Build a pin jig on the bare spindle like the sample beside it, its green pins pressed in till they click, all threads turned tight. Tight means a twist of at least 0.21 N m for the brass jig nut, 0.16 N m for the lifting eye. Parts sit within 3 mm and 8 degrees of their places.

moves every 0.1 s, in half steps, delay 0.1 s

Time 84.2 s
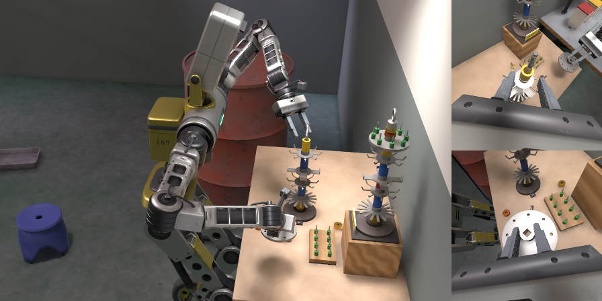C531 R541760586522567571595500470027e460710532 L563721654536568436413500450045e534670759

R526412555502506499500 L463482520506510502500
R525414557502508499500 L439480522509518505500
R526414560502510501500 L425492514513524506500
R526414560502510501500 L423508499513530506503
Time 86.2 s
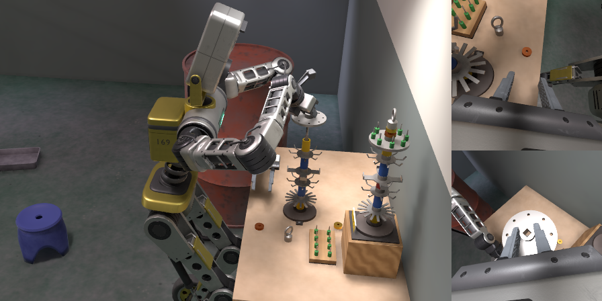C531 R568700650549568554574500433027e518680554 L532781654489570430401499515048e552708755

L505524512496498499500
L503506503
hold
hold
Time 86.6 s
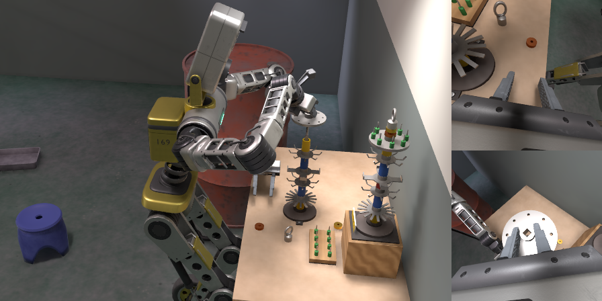C531 R568700650549568554574500433027e518680554 L533788657490568427401500514048e548716760

R498516499
R498534499
R501544498502500501500
R500546500
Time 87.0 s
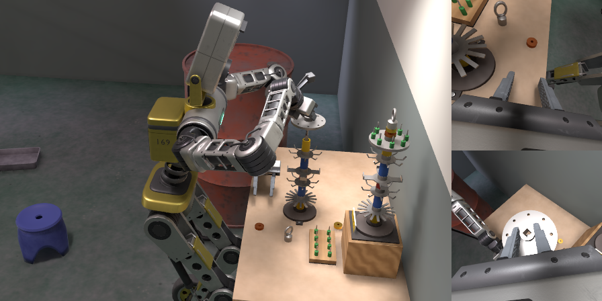C531 R568703650549568554574500433027e518682553 L533788657490568427401500513048e548716760

R498546499
R498544499
R498542499
R500534500e501508498
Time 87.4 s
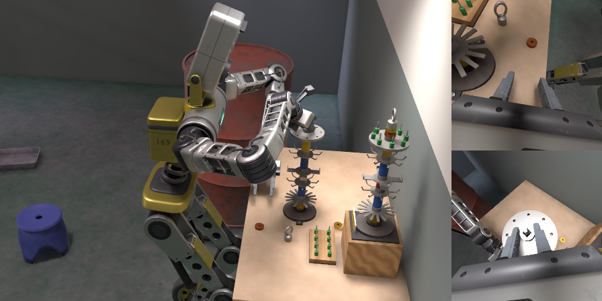C531 R568714650549568554574501433027e519686552 L533788657490568427401500513048e548716760

R500518500
hold
hold
R500500500500500500519
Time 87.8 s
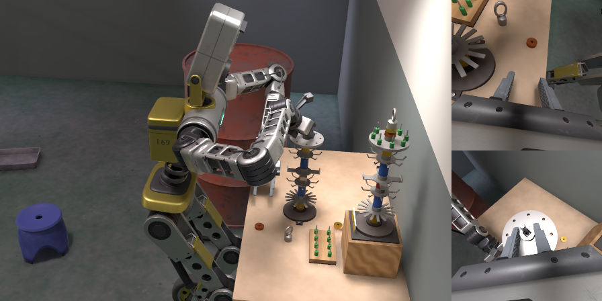C531 R568719650549568554574500433027e519688551 L533788657490568427401500514048e548716760

hold
hold
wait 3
R500496500 L500496500
R500484500e502482501 L500482500e500484500
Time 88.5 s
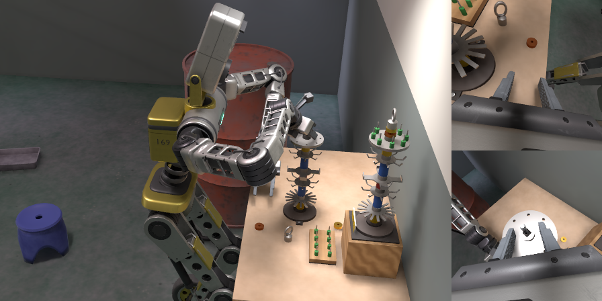C531 R568719650549568554574500433046e519688551 L533788657490568427401500514048e548716760

R500466500e502462501 L500466500e500466500
R498454499e500452500 L500454500e500454500
R498452499e499452502 L498452499e500452500
R500452500e499454502 L500452500e500452500
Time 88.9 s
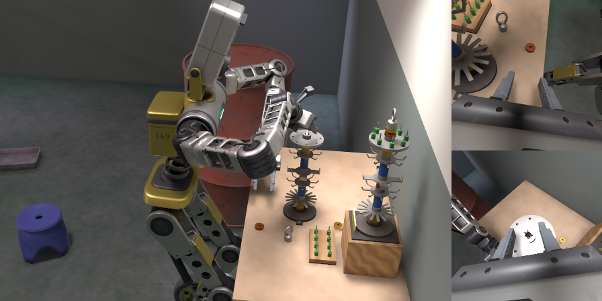C531 R568712650549568554574500433046e519681551 L533781657490568427401500513048e548709760

R500458500e501458502 L500458500e500458500
R500472500e502468501 L500472500e500470500
hold
hold
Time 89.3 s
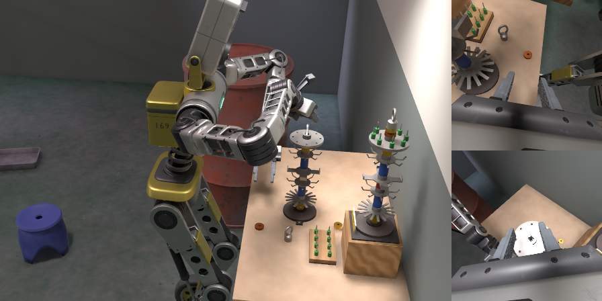C531 R568703650549568554574500433046e519672551 L533772657490568427401500513048e548700760

hold
hold
L500498500
R499500496498500501500 L499498498500498500500
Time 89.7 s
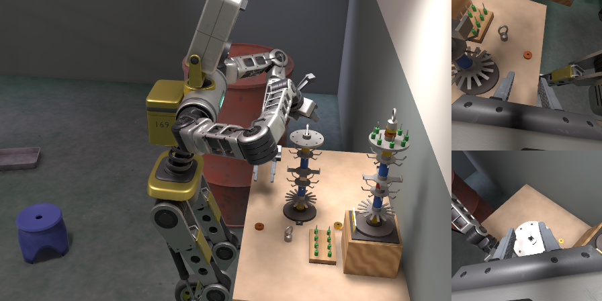C531 R568703650549568554574500433046e519672551 L533772657490568427401500514048e548700760

R495508480495498503500 L494500486502494501500
R493520458491494502500 L487502471502488501500
R489536430486490504500 L480502448500486500500
R484544410483488508500 L475500428500488500500
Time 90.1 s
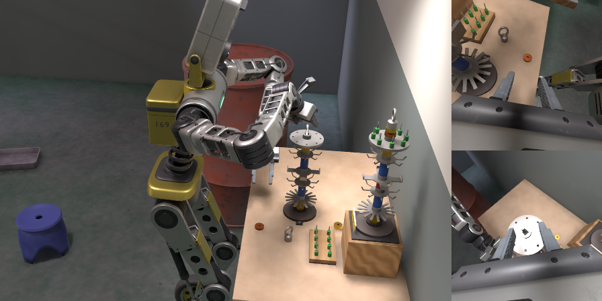C531 R567706643546572552576498435046e516673548 L531772653494569428400500507048e547706759

R483548401481486507500 L474498416498502499500e532550418
R481550399481486507500 L481504415496514499500e541518410
R481550399481486507500 L498526427498514499500
R483550401479484508500 L514546444500510500500
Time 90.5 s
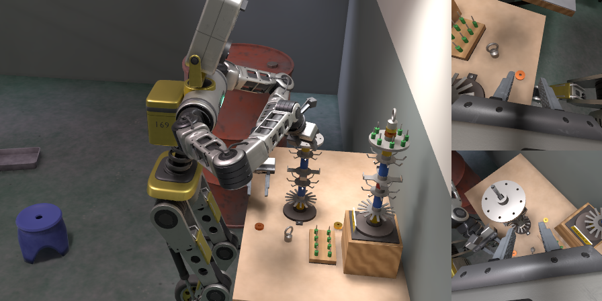C531 R563717621537580546582494444046e503681538 L527773634492568427401500511048e553718743

R489556409477484508500 L512546466
R498564427475484507500e479508492 L505536483
R511564463475486507500e519502506 L502520494
R520554495479490507500e546500515
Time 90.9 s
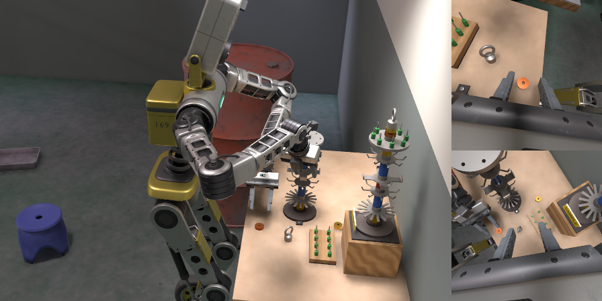C531 R561730603527589535589490455046e493686534 L529782627490568427401500514048e555722733

R518538509486496504500e543498517
R513524512491498502500
R521532521489496503500
R534550533484492506500
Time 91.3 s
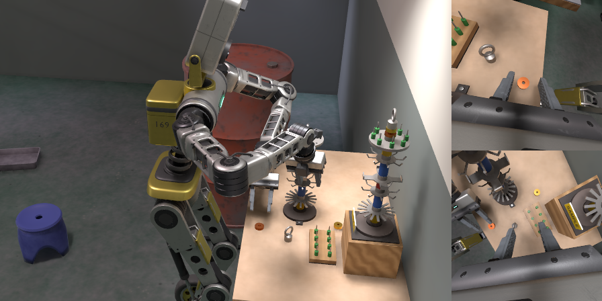C531 R565738605523593527591489460046e502686537 L529782628490568427401500514048e555723733

R549566539483490510500
R557574539482488511500
R562574539483486510500
R564574539485486510500
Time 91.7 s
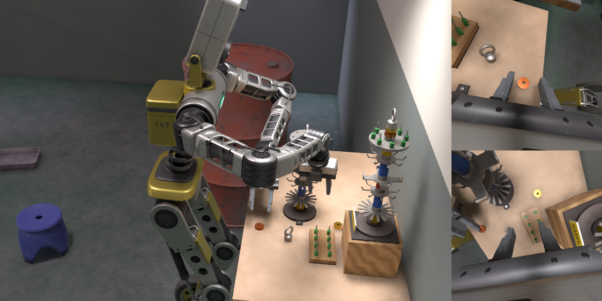C531 R576753614514598515595491470046e520688548 L529782628490568427401500514048e555723733

R564574537485486510500e576528589
R565576535484484512500e568528597
R563574535487486511500e557538600
R554570530489488509500e542546593
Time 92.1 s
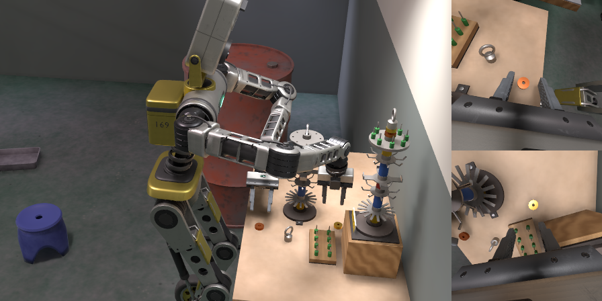C531 R590770622503600504598498482046e537694568 L529782628490568427401500514048e555723733

R534562518493492504500
R515550506496496501500 L498502499502500501500
R506524500
hold
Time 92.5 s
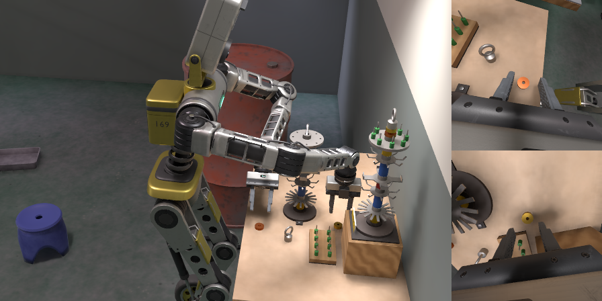C531 R596782625499600499599501487046e543703583 L529782627490568428401500514048e555722733

hold
R500500500
L500502500
L499514496
L499528489
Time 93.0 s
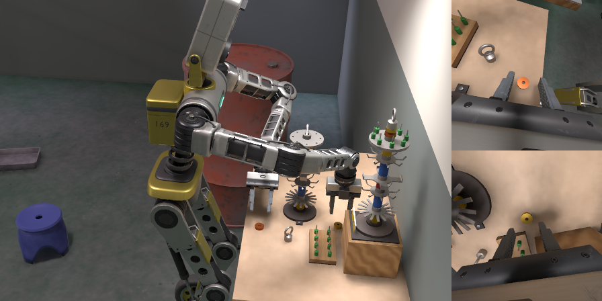C531 R597782625500600499599500487046e543703583 L529783627490568428401500514048e555722733

L498544485
L498554485e490532478
L499546489
L499532496
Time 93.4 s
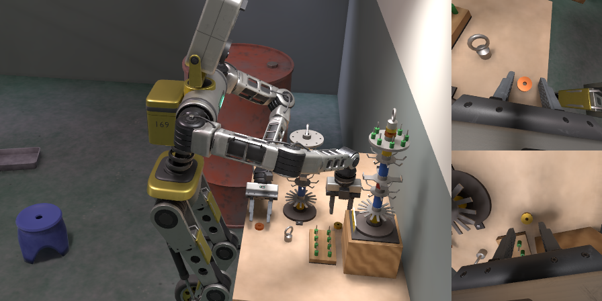C531 R596783625500600499599500487046e543704583 L528793624490568428401500514048e553728729

L500516500e486522504
L500504500
hold
hold
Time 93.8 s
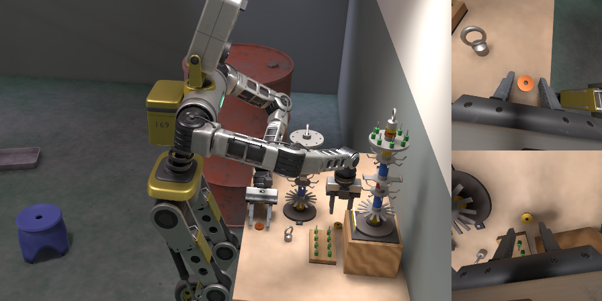C531 R596782625500600499599500487046e543704583 L528796624490568428401500514048e551732729

L500500500498500499460
L500500500498500499460
L500502500500500500467
hold
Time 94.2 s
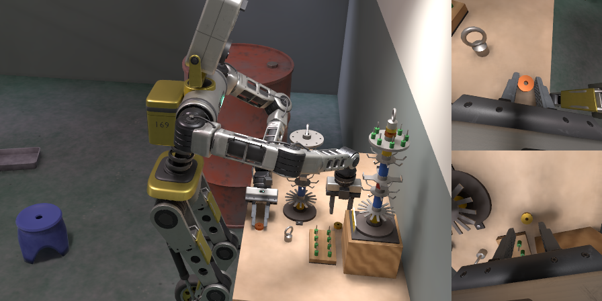C531 R596782625500600499599500487046e543704583 L528796624490568427401500514031e551733729

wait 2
L500480500
L500454500
L500424492498492499500
L501404482498482499500e504492501
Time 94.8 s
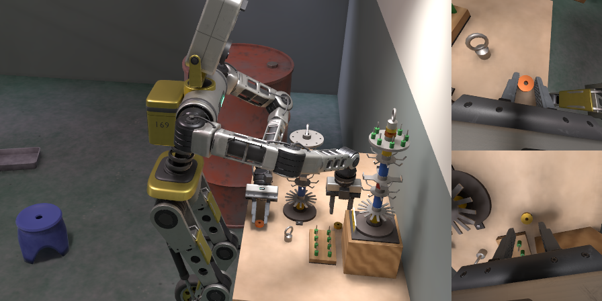C531 R597782625500600499599500487046e543704583 L528791624490568428401500514031e552730730

L502398471496474501500e502502486
L502396465494468500500e498514470
L504396466494464500500e499516454
L505396468494464498500e503506440
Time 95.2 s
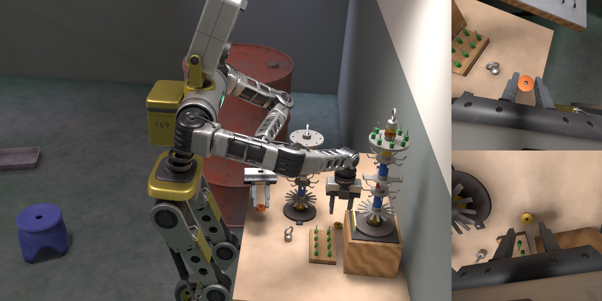C531 R596783625500600499599500487046e543704583 L529769618504566425400500495031e552731727

L511396478494468498500e509490440
L517394490496472499500e517472447
L524396509498480499500
L531400523500486500500
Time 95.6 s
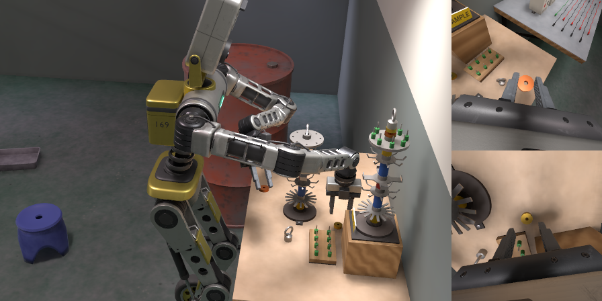C531 R596782625500600499599500487046e543704583 L531746614523563426404500471031e554729715

L537408538502492501500
L541414547504498501500
L542420556504502501500
L544426563506506502500
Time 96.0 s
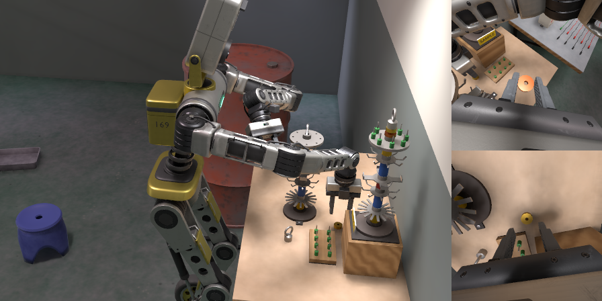C531 R596782625500600499599500487046e543704583 L539725622527564428407500464031e559717718

L546428563506508502500
L546428563506508502500
L547434568504506501500
L550444573504506501500
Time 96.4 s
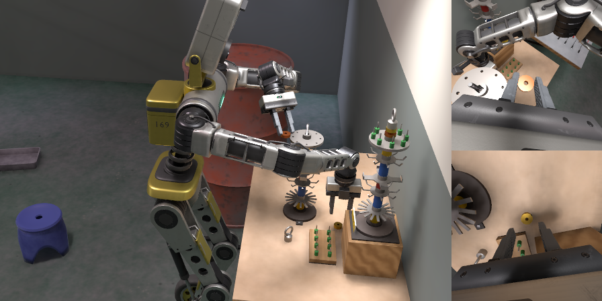C531 R597782625500600499599500487046e543704583 L549708636523567430405500469031e560707733

L556460579502506501500
L557478577500506500500
L543502552500504500500
L526518524
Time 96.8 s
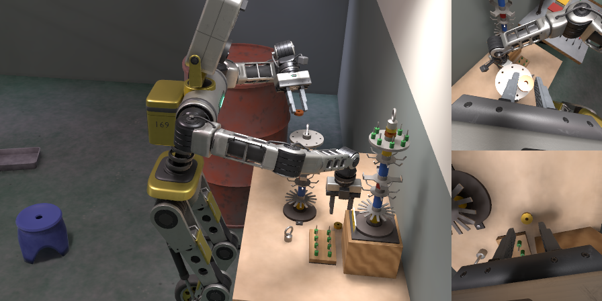C531 R596782625500600499599500487046e543704583 L561699653519568429404500474031e554705749

R500500500 L513516506
L504506501
hold
hold
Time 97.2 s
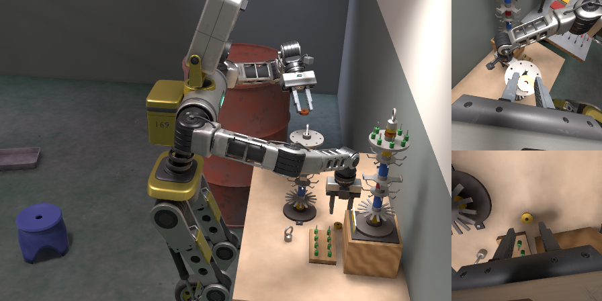C531 R596782625500600499599500487046e543704583 L564701656519568429403500474031e552707752

L505502483
L509504463
L511508455
L510512457
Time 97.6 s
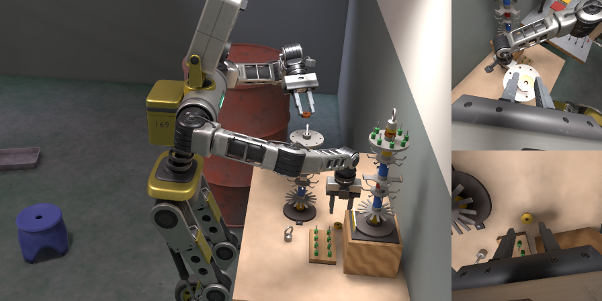C531 R597782625500600499599500487046e543704583 L566702651519569430403500474031e554707749

L507516475
L502520492
L500520500
L499516502
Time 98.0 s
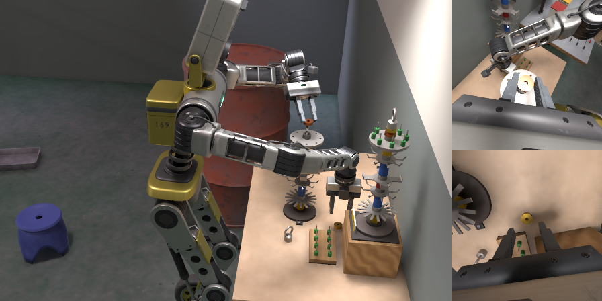C531 R597782625500600499599500487046e543704583 L567706646519568430403500474031e555709744

L498508499
hold
L500500500
hold
R500504500 L500502500
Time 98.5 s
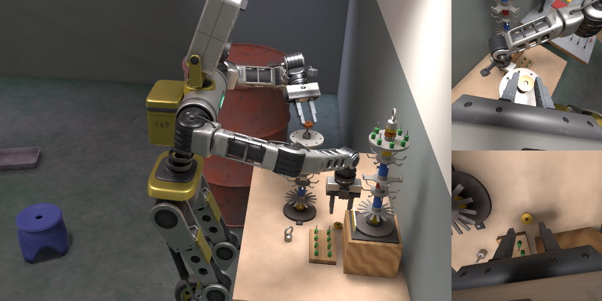C531 R597782625500600499599500487046e543704583 L567708646519568430403500474031e555710745

R502520501 L500516500
R501538502 L500530500
R499548502 L502534501
R500550500 L499532502
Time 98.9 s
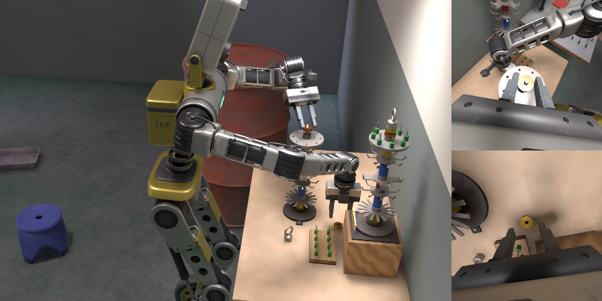C531 R597788626500600499599500487046e543706585 L567712646519568430403500474031e554712746

R500546500 L498520499
R500536500
R500518500
R500506500502500501460
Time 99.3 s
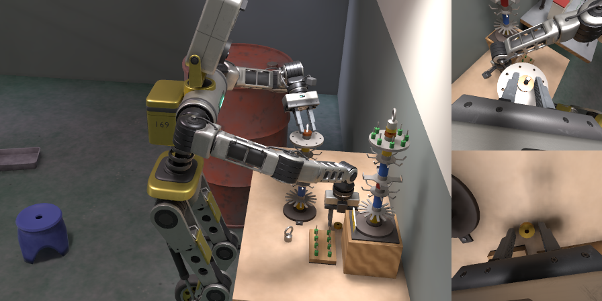C531 R597797626500600499599500487046e543712588 L567715646519568429403500474031e553715747

R500500500502500501460
R500500500500500500469
hold
hold
hold
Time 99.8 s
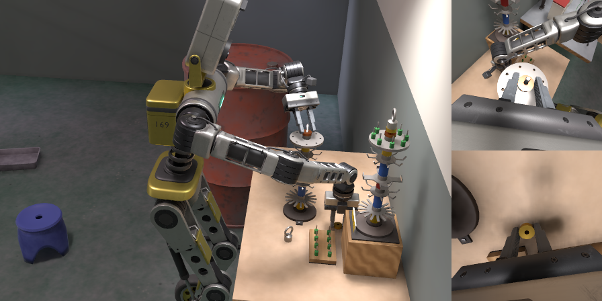C531 R597797626500600500599500487029e543713588 L567715646519568430403500474031e553714747

hold
R500480500 L502500501500502500520
R500458500
R501430498 L500500500
R501410498 L498498501
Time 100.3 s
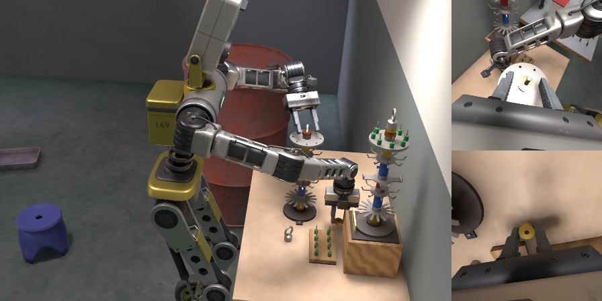C531 R597791626500600500599500487029e543710586 L567716646518569429403500475051e553714747

R498400499 L496488515
R496398499499502502500 L493476531
R498398499498502501500 L488464549
R498398501497500503500 L487456561
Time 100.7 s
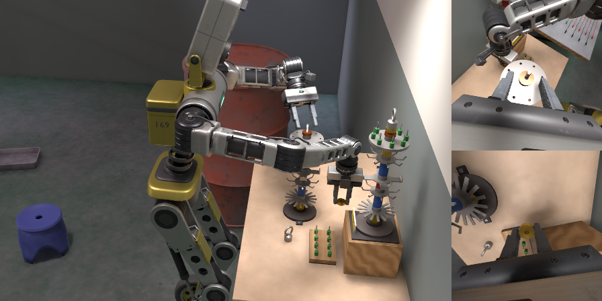C531 R596769625500600500599500486029e543698581 L566712651518568429403500475051e552713750

R496398499 L493474554
R496398499 L501498540502500501500
R494400500499502502500 L506512529503500503500
R490400505e493444504 L511520528503498503506
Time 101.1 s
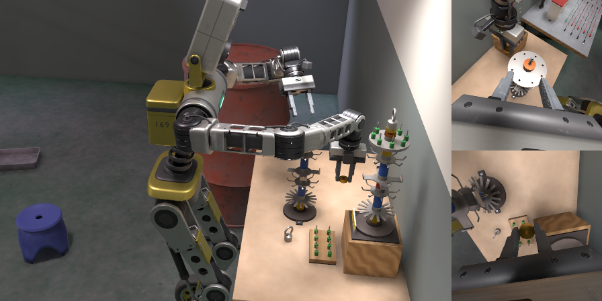C531 R595746625498600498599501486029e542687579 L565708662518569430403500475051e547710759

R482400511 L516540538
R473404515 L523560550498500499500
R465408519500502500500 L526570555
R460412524 L526576555
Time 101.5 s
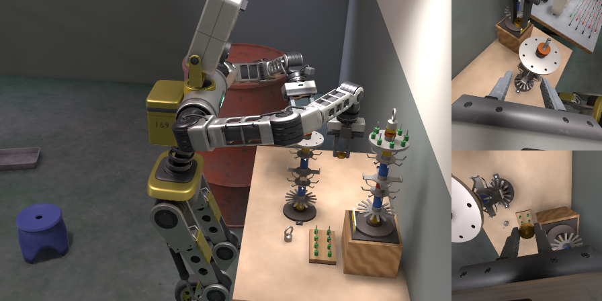C531 R591724628498600498599502485029e540675579 L569718671518569430403499474057e538714767

R452416528500504500500 L524578553499500498500
R445420532 L521576550
R442424535502502499500 L516560538
R443428538502502499500 L511542526
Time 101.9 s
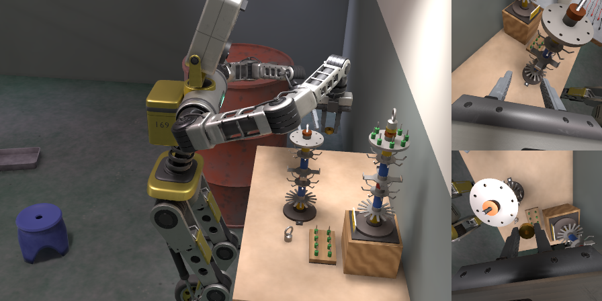C531 R579706634499600498599501483029e537665580 L574735682519568429403500474057e524716777

R446438549502498501500 L505522512
R451456561502494501500
R465488548501494498500
R481512530501496498500
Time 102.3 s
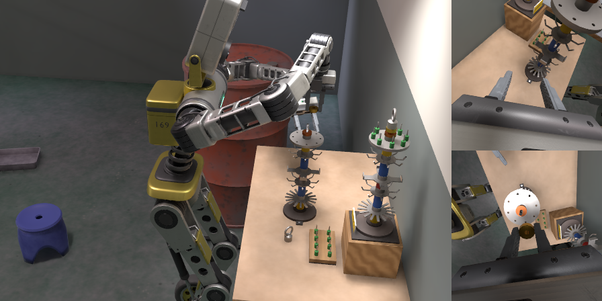C531 R568694646500600500599500485029e534658584 L575739685519568429403500474057e521716779

R494514513
hold
hold
hold
R500516500e499500496
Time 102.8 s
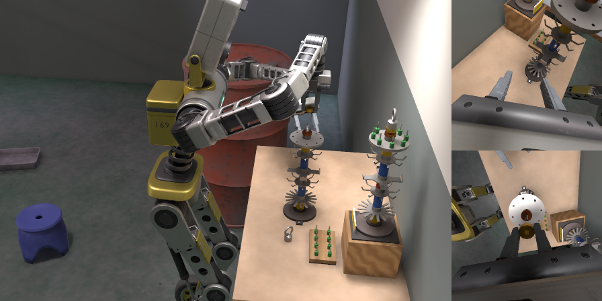C531 R566696648500600500599500486029e535658585 L575739685519568429403500474057e521716779

R500534500499500502500
R500540500
R500540500
R498532499
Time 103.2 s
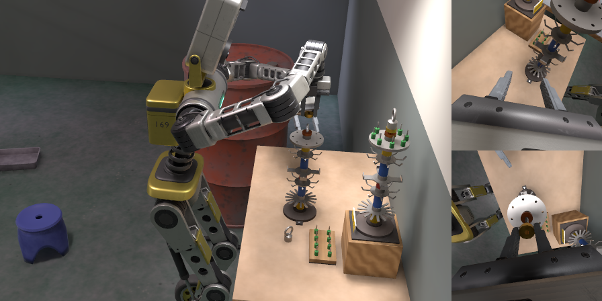C531 R566702648499600500599501486029e536660585 L575739685519568429403500474057e521715779

R500524500
R500518500
R500514500
hold
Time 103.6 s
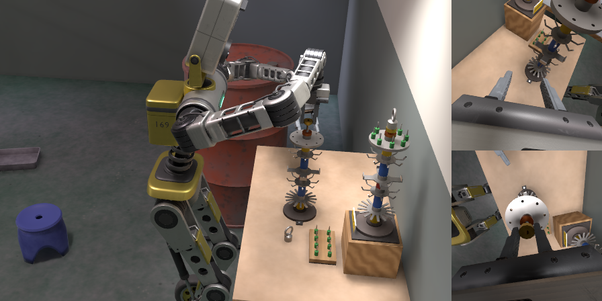C531 R566708648499600500599501486029e537662583 L575739685519568429403500474057e521715779

R500502500
hold
hold
R500512500
R500524500
